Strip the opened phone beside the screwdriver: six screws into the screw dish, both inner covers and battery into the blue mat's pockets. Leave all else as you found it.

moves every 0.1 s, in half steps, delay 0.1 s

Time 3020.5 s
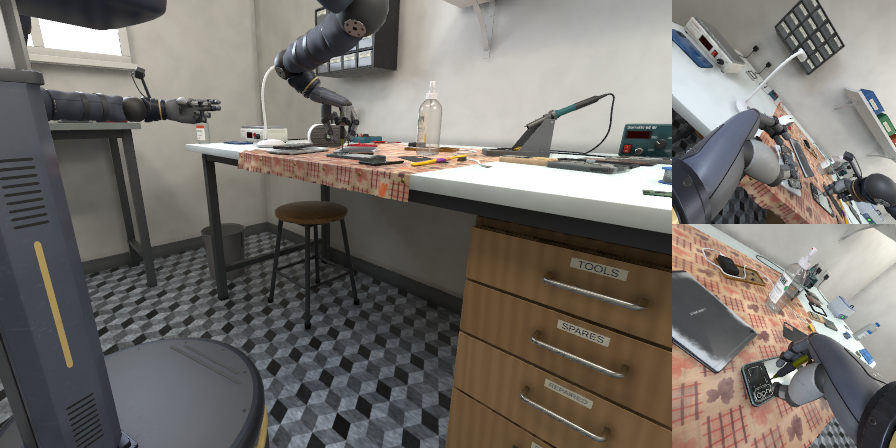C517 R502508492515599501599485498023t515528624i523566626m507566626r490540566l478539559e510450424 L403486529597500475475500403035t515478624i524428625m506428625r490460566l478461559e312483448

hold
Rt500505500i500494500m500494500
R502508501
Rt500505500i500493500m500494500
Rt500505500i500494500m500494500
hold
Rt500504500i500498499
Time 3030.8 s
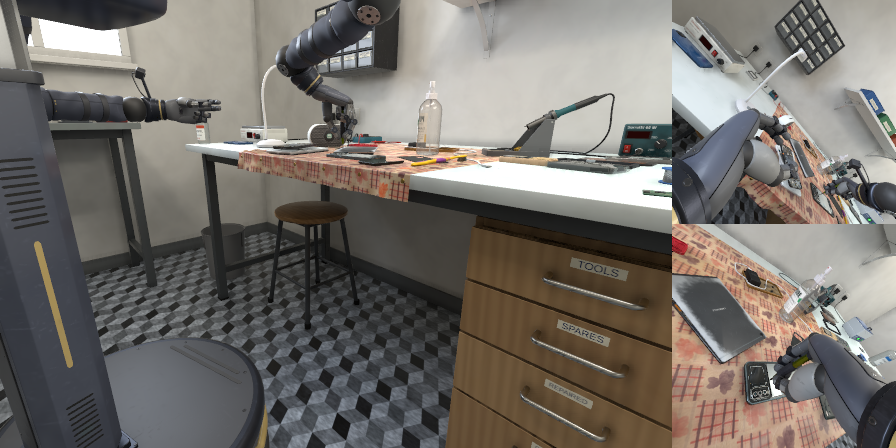C517 R502507492515599504596485522002t518538623i524557626m506553624r490543556l478541551e515446419 L403486529597500475475500403035t515478624i524428625m506428625r490460566l478461559e312483448

hold
R500500500500500500500
Ri498490496
hold
hold
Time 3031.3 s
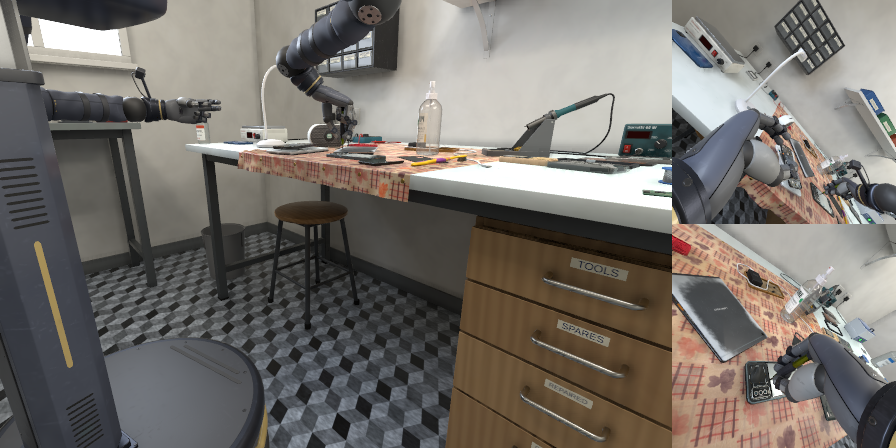C517 R502507492515599504596485522002t518538623i524557626m506553624r490543556l478541551e515446419 L403486529597500475475500403035t515478624i524428625m506428625r490460566l478461559e312483448

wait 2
R499500497t502510497i497490496m500497499
Ri497489496
Rt502511497
Rm500497498
R500502500
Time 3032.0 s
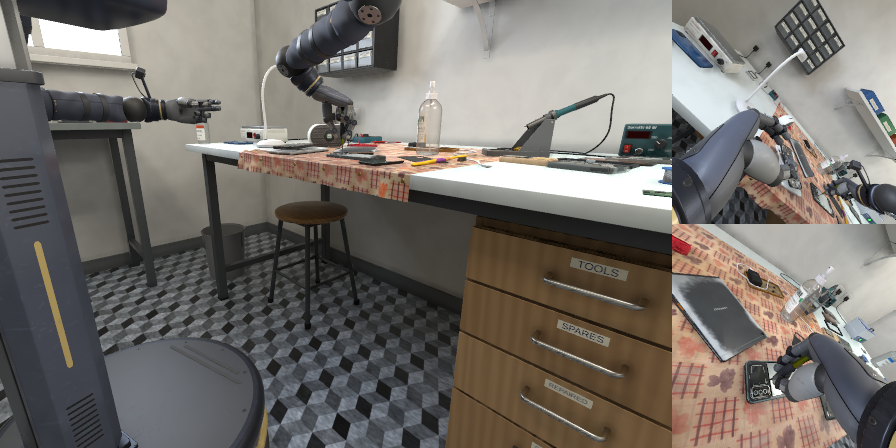C517 R502507492515599504596485522002t518538624i525557626m506552624r490543556l478541551e515446419 L403486529597500475475500403035t515478624i524428625m506428625r490460566l478461559e312483448

R500504500
hold
Rt501509497i497489496m500498499
hold
Rt501508497
Ri497490496
hold
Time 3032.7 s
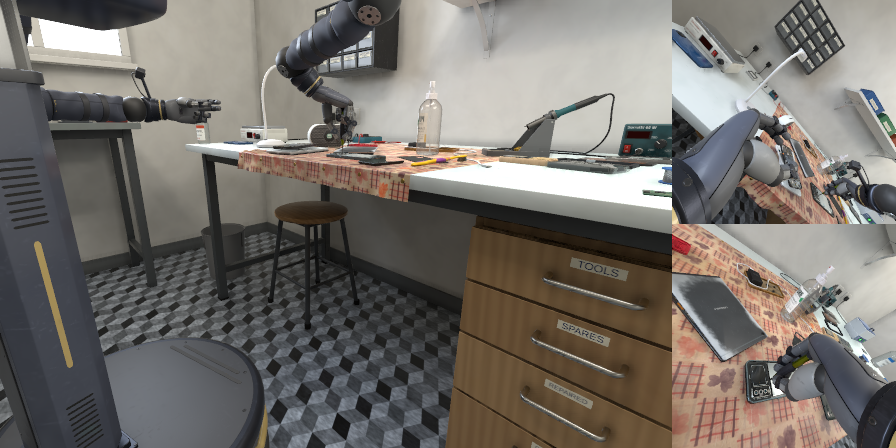C517 R502508492515599504596485522002t518538624i524557626m506552624r490543556l478541551e515446419 L403486529597500475475500403035t515478624i524428625m506428625r490460566l478461559e312483448

hold
Rt501510497i498488496
Rt501511496i498488495m500497498
Ri497488495
hold
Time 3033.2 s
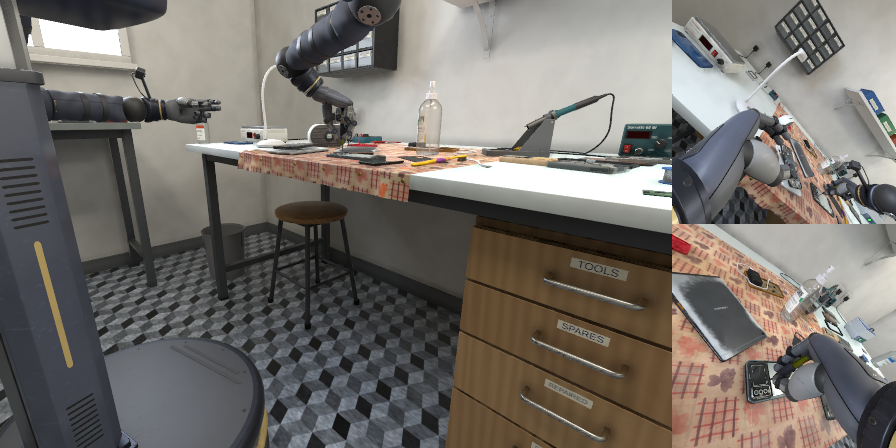C517 R502508492515599504596485522002t518538624i525557626m506552624r490543556l478541551e515446419 L403486529597500475475500403035t515478624i524428625m506428625r490460566l478461559e312483448

hold
hold
Rt501512496i497487495
Rt501513496
R500496500e502492504
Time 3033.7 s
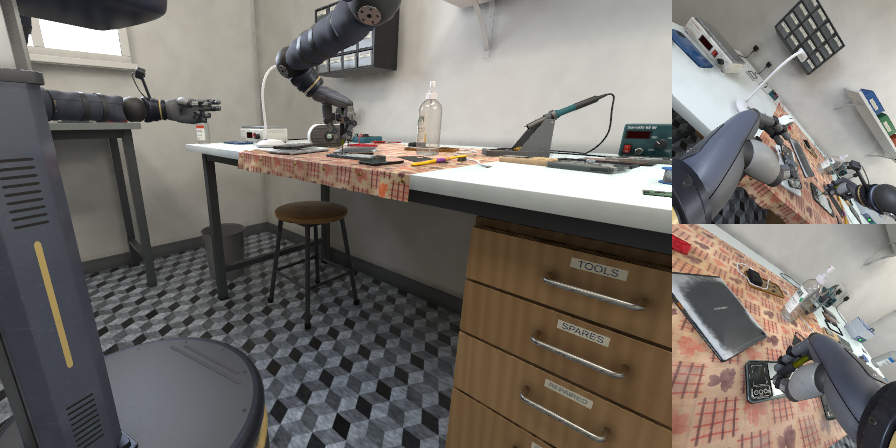C517 R502508492515599504596485522001t518538624i524557626m506552624r490543556l478541551e515446419 L403486529597500475475500403035t515478624i524428625m506428625r490460566l478461559e312483448

R500494500
Rt501511496i497488495
Rt500509497m500498499
Rt500508497i498489496
R500500500m500499499
